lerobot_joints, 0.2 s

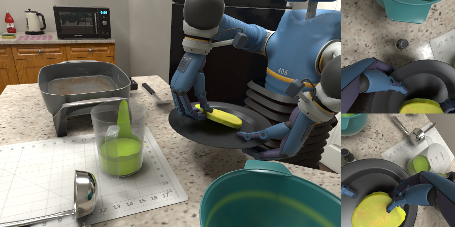R joints 110 -16 -90 47 -83 92 -122, 736 365 125, -50 -5 -86, 86 9 -50, 9, tips 15 27 144, 23 52 143, 6 51 143, -11 51 137. L joints 71 80 -51 108 104 -78 136, 676 453 91, 36 -84 -41, 3 -43 90, 4, tips 14 -36 145, 23 -55 143, 6 -54 143, -11 -54 138. Torso joints 266. Camera 1023 835 371, -35 -84 -42, -93 36 4
{"right_j1.pos": 110.3, "right_j2.pos": -16.0, "right_j3.pos": -89.9, "right_j4.pos": 47.2, "right_j5.pos": -83.5, "right_j6.pos": 92.0, "right_j7.pos": -122.2, "right_grip.pos": 8, "right_thumb_x.pos": 14.8, "right_thumb_y.pos": 27.3, "right_thumb_z.pos": 144.2, "right_index_x.pos": 23.0, "right_index_y.pos": 51.7, "right_index_z.pos": 142.6, "right_middle_x.pos": 6.3, "right_middle_y.pos": 51.1, "right_middle_z.pos": 142.5, "right_ring_x.pos": -10.6, "right_ring_y.pos": 51.4, "right_ring_z.pos": 137.3, "left_j1.pos": 71.0, "left_j2.pos": 79.8, "left_j3.pos": -51.4, "left_j4.pos": 108.4, "left_j5.pos": 104.0, "left_j6.pos": -78.3, "left_j7.pos": 135.6, "left_grip.pos": 3, "left_thumb_x.pos": 14.4, "left_thumb_y.pos": -36.2, "left_thumb_z.pos": 144.9, "left_index_x.pos": 22.6, "left_index_y.pos": -55.4, "left_index_z.pos": 142.7, "left_middle_x.pos": 6.0, "left_middle_y.pos": -54.0, "left_middle_z.pos": 142.6, "left_ring_x.pos": -10.9, "left_ring_y.pos": -53.6, "left_ring_z.pos": 137.9, "t1.pos": 265.7}

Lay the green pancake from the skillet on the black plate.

{"right_j1.pos": 109.3, "right_j2.pos": -16.5, "right_j3.pos": -90.6, "right_j4.pos": 45.8, "right_j5.pos": -84.2, "right_j6.pos": 91.0, "right_j7.pos": -123.2, "right_grip.pos": 0, "right_thumb_x.pos": 14.7, "right_thumb_y.pos": 33.7, "right_thumb_z.pos": 144.2, "right_index_x.pos": 22.4, "right_index_y.pos": 48.3, "right_index_z.pos": 141.4, "right_middle_x.pos": 6.1, "right_middle_y.pos": 48.1, "right_middle_z.pos": 141.1, "right_ring_x.pos": -10.6, "right_ring_y.pos": 52.1, "right_ring_z.pos": 137.2, "left_j1.pos": 70.8, "left_j2.pos": 79.9, "left_j3.pos": -51.3, "left_j4.pos": 108.4, "left_j5.pos": 104.6, "left_j6.pos": -77.8, "left_j7.pos": 135.3, "left_grip.pos": 0, "left_thumb_x.pos": 14.0, "left_thumb_y.pos": -51.4, "left_thumb_z.pos": 142.4, "left_index_x.pos": 20.4, "left_index_y.pos": -40.0, "left_index_z.pos": 136.4, "left_middle_x.pos": 5.8, "left_middle_y.pos": -47.9, "left_middle_z.pos": 139.6, "left_ring_x.pos": -10.5, "left_ring_y.pos": -47.8, "left_ring_z.pos": 135.2, "t1.pos": 265.9}
